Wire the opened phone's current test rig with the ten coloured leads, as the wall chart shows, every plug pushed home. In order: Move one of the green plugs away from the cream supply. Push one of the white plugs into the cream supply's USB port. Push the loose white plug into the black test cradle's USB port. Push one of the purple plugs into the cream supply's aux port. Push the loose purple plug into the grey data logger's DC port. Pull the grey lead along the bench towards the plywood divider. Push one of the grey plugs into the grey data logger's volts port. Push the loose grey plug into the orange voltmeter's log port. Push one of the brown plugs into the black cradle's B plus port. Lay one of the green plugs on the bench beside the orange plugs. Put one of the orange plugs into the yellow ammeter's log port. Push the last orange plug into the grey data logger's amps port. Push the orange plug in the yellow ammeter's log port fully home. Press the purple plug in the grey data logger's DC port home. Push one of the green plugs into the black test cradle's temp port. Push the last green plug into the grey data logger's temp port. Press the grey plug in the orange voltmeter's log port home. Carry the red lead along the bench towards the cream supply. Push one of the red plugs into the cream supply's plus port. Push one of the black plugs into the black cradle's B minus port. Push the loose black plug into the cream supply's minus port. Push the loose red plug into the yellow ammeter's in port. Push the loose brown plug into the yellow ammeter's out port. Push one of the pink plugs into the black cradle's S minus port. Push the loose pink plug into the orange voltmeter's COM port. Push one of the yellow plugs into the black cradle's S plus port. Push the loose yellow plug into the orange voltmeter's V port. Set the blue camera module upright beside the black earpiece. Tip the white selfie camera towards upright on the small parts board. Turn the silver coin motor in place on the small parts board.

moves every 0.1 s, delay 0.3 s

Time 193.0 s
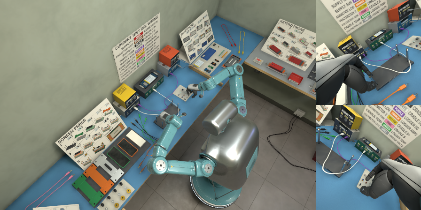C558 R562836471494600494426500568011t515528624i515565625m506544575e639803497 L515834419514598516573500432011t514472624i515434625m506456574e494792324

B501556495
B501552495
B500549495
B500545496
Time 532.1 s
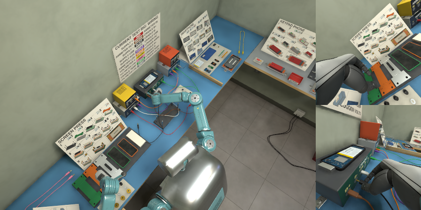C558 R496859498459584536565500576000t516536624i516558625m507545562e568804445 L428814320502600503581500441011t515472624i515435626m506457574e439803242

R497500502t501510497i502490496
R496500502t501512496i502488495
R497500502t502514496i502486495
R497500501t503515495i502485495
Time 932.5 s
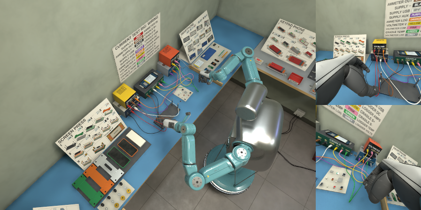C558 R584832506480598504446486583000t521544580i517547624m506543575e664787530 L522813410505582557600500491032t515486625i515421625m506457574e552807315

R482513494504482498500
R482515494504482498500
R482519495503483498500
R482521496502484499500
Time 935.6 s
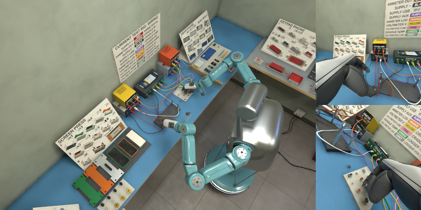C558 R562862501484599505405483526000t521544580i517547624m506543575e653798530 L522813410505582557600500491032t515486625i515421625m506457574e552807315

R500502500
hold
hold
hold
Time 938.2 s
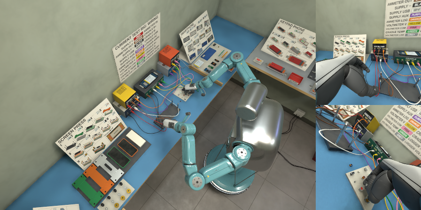C558 R563864500484599505405483526000t521544580i517549625m506543575e653798530 L522813410505582557600500491032t515486625i515421625m506457574e552807315

R501501499500500500500
hold
hold
hold
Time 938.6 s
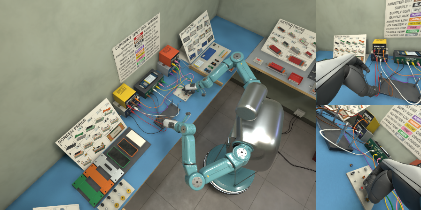C558 R563864500483598505405483526000t521544580i517549625m506543575e653798530 L522813410505582557600500491032t515486625i515421625m506457574e552807315

hold
R500501500
hold
R500500500
hold
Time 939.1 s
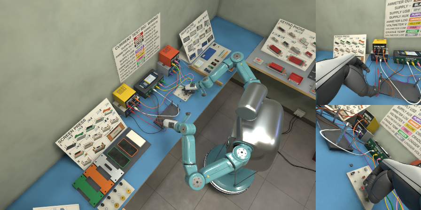C558 R563864500483598505405482526000t521544580i517549625m506543575e653798530 L522813410505582557600500491032t515486625i515421625m506457574e552807315

R500500500
hold
R499499500
hold
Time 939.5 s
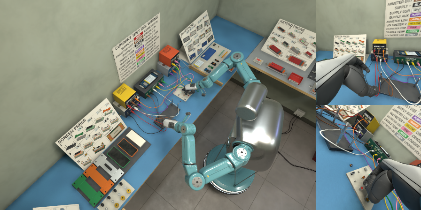C558 R563864500483598505405483526000t521544580i517548624m506543575e653798530 L522813410505582557600500491032t515486625i515421625m506457574e552807315

R500498500
R500496500i500502501
R499495500
R498493500i500501501
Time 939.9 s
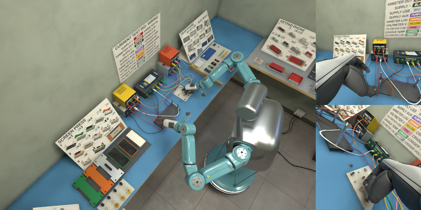C558 R563863500483599505405483526000t521544580i517547624m506543575e653798530 L522813410505582557600500491032t515486625i515421625m506457574e552807315

R497492500
R497491500
R497492500
R498493501i500499500
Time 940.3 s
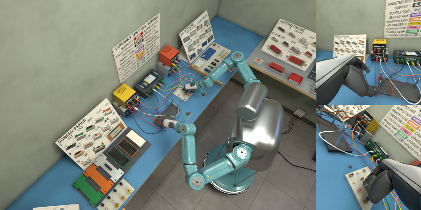C558 R562861500483598505405483526000t521544580i517548625m506543575e653797530 L521813410505582557600500491032t515486625i515421625m506457574e552807315

R499495501
Ri500499500
hold
R499500500
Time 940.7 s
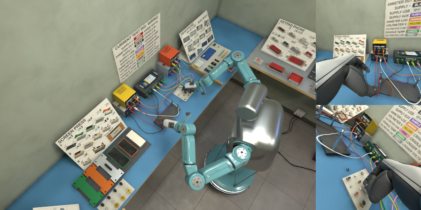C558 R561858500483599505405483526000t521544580i517548625m506543575e653795530 L521813410505582557600500491032t515486625i515421625m506457574e552807315

Ri500501500
R500501500
R502503500
R504505499i500502501
R505507499i499502501
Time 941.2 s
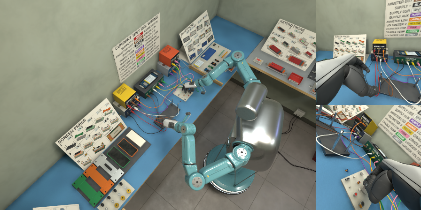C558 R561857500483599505405483526000t521544580i518546624m506543575e653795530 L521813410505582557600500491032t515486625i515421625m506457574e552807315

R505509500
R503509500
R502508500
R501506500
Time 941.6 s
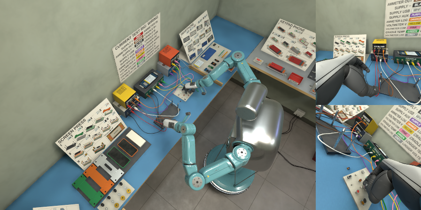C558 R563860500483598505405483526000t521544580i517547624m506543575e654797530 L522813410505582557600500491032t515486625i515421625m506457574e552807315

R500505501
R500503501
R500502500
hold
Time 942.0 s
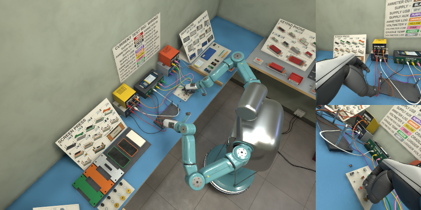C558 R563863500483599505405483526000t521544580i517548624m506543575e654798530 L522813410505582557600500491032t515486625i515421625m506457574e552807315

R500501500
hold
hold
R500501500
hold
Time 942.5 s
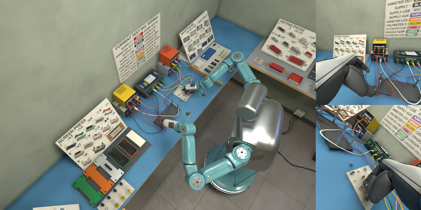C558 R563864500483598505405483526000t521544580i517548624m506543575e654799530 L522813410505582557600500491032t515486625i515421625m506457574e552807315

hold
hold
R501502500
hold
hold
hold
R502502499
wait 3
R502502500
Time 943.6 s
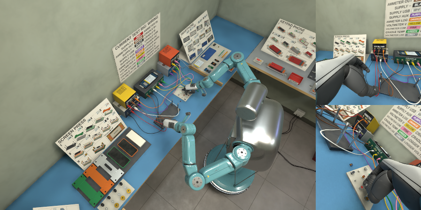C558 R564864500483598505405482526000t521544580i517549625m506543575e654799530 L522813410505582557600500491032t515486625i515421625m506457574e552807315

hold
R502501500
hold
Ri500498499
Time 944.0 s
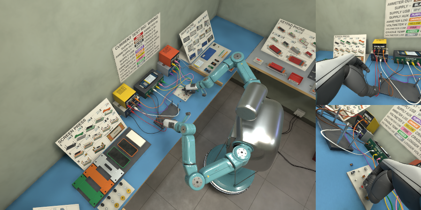C558 R564864500483598505405482526000t521544580i517549625m506543575e654799531 L522813410505582557600500491032t515486625i515421625m506457574e552807315

hold
hold
hold
R500499500i500501501
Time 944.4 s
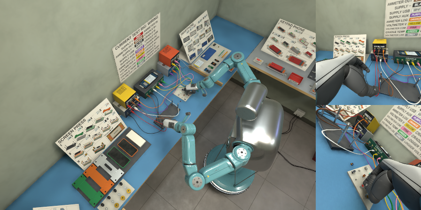C558 R565864500483598505405483526000t521544580i517547624m506543575e654799531 L522813410505582557600500491032t515486625i515421625m506457574e552807315

R500497500
R500495500
R499493500
R498491500e499493499
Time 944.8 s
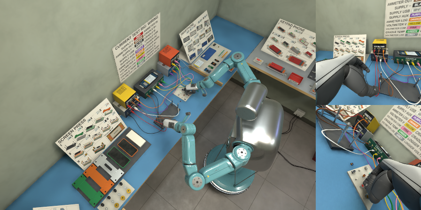C558 R565864500483599505405483526000t521544580i517548624m506543575e654799531 L522813410505582557600500491032t515486625i515421625m506457574e552807315

R496491500e498492499
R495491501
R495492501
R496494501
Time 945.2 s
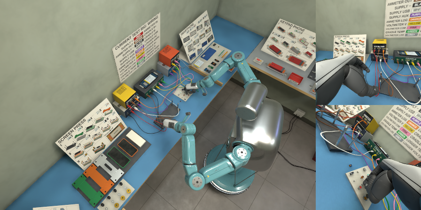C558 R564860500483598505405483526000t521544580i517548625m506543575e654796530 L522813410505582557600500491032t515486625i515421625m506457574e552807315

R497496500
hold
hold
hold
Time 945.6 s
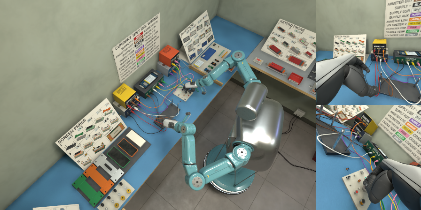C558 R562857500483599505405483526000t521544580i517548625m506543575e653795530 L522813410505582557600500491032t515486625i515421625m506457574e552807315

R502502500
R503505500
R504508500
R504509499
R503509500
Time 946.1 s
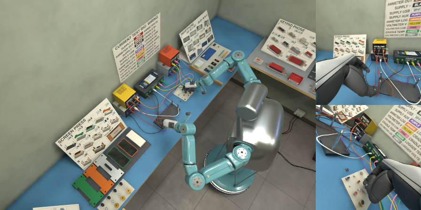C558 R562858500483598505405483526000t521544580i517548625m506543575e654795530 L521813410505582557600500491032t515486625i515421625m506457574e552807315

R502508500
R501506501
R500504500
R500503500
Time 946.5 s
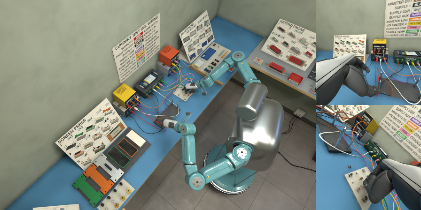C558 R564861500483599505405483526000t521544580i517548625m506543575e654797530 L522813410505582557600500491032t515486625i515421625m506457574e552807315

hold
hold
hold
R500501500
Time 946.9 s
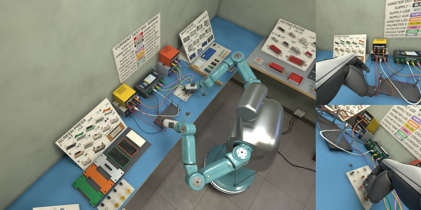C558 R564863500483599505405483526000t521544580i517548625m506543575e654798530 L522813410505582557600500491032t515486625i515421625m506457574e552807315

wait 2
R501501500i500499500
hold
R501501500
hold
Ri500501500
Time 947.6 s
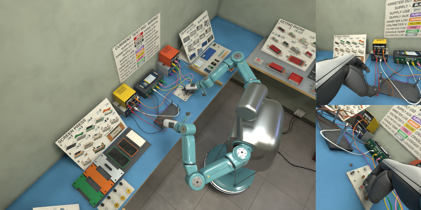C558 R564863500483598505405483526000t521544580i517548625m506543575e654798530 L522813410505582557600500491032t515486625i515421625m506457574e552807315

hold
Ri499501500
R501500499i499502501
R502500499
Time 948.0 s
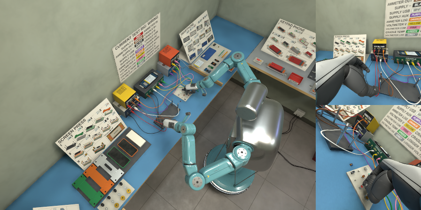C558 R564863500483598505405483526000t521544580i518547624m506543575e654798530 L522813410505582557600500491032t515486625i515421625m506457574e552807315

R502501499i499503501
Ri500501500
hold
hold
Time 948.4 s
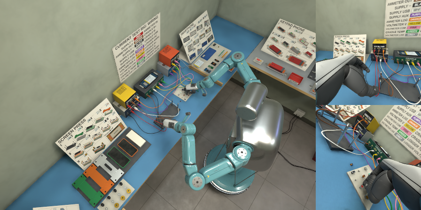C558 R565863500483598505405483526000t521544580i517548625m506543575e654798531 L522813410505582557600500491032t515486625i515421625m506457574e552807315

R501501500
R502501499i500498500
hold
Ri500496499
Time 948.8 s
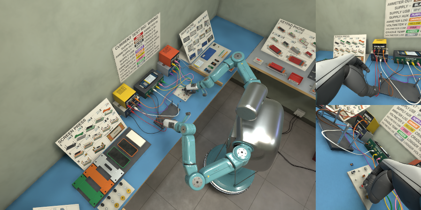C558 R565863500483598505405483526000t521544580i517549625m506543575e655798531 L522813410505582557600500491032t515486625i515421625m506457574e552807315

Ri500498499
Ri500498499
hold
hold
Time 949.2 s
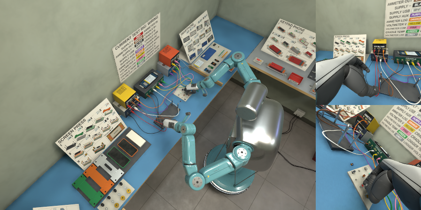C558 R565863500483598505405483526000t521544580i517548625m506543575e655798531 L522813410505582557600500491032t515486625i515421625m506457574e552807315

hold
hold
R500499500
R500498500
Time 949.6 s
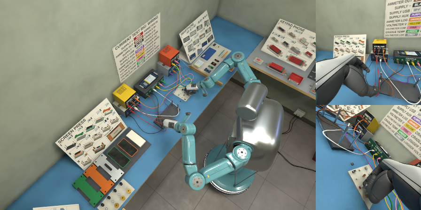C558 R565864500483599505405483526000t521544580i518545623m506543575e655798531 L522813410505582557600500491032t515486625i515421625m506457574e552807315

R499497500
R499496500
R499495500
R498494501
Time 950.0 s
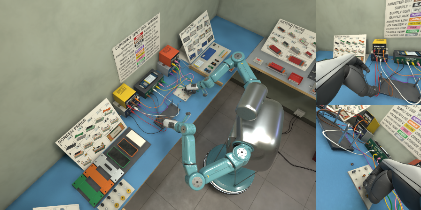C558 R565863500483599505405483526000t521544580i518545623m506543575e655798531 L522813410505582557600500491032t515486625i515421625m506457574e552807315

R497493501
R496492500
R495492500
R495493501
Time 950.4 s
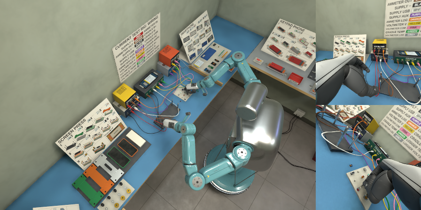C558 R565861500483598505405483526000t521544580i518545623m506543575e655797531 L522813410505582557600500491032t515486625i515421625m506457574e552807315

R496495502
R497497501
hold
hold
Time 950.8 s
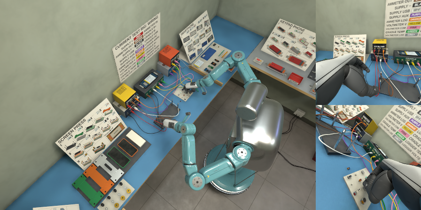C558 R563858500483598505405483526000t521544580i518545623m506543575e654796530 L521813410505582557600500491032t515486625i515421625m506457574e552807315

hold
R504496497500502500500
R509490494500505500500
R514484491500509499500e500489499
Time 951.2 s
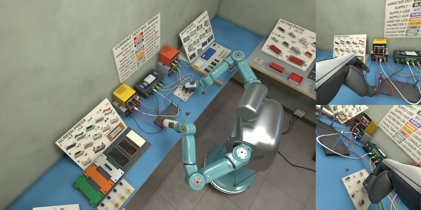C558 R562857500483599505405483526000t521544580i518545623m506543575e654796530 L522813410505582557600500491032t515486625i515421625m506457574e552807315

R517480488499511498500
R518479487499511498500
R518478487500511498500
R516482490500510498500
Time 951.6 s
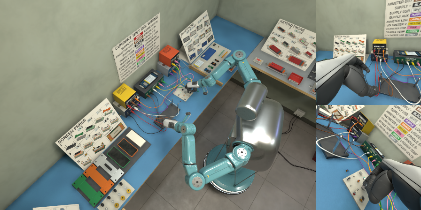C558 R567851497485599506408484537000t521543580i518545623m506543575e654792530 L521813410505582557600500491032t515486625i515421625m506457574e552807315

R511487492500507499500
R506493496500504499500
hold
hold
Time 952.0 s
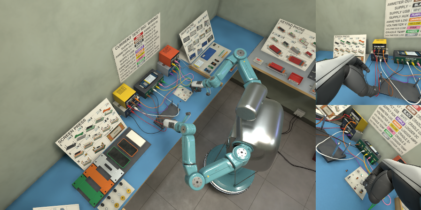C558 R574844492487599507414485549000t521543580i518545623m506543575e653788529 L521813410505582557600500491032t515486625i515421625m506457574e552807315

hold
Rt500501502i499505502
Rt499499517i497519505
Rt497482538i497534505
Rt495454541i498550500
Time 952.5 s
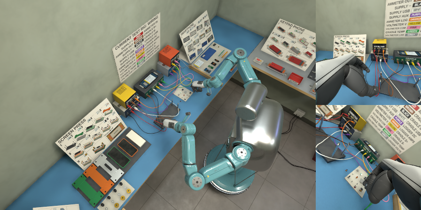C558 R575843492488599507415486550000t521544581i518545624m506543575e652787529 L522813410505582557600500491032t515486625i515421625m506457574e552807315

Rt496449527i500543497
Rt498461508i501529495
Rt499481498
Rt499492498
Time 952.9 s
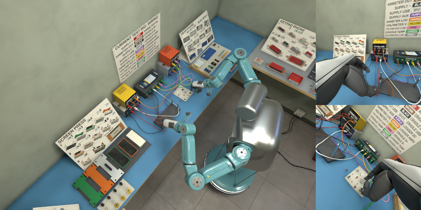C558 R574843492488599507415486550032t517518623i515586628m506543575e652787529 L522813410505582557600500491032t515486625i515421625m506457574e552807315

hold
R500500500499502501500t500508501i500494502
R501500499498507503500t500511501i500489501
R502500498497512504500t500511501i500488501
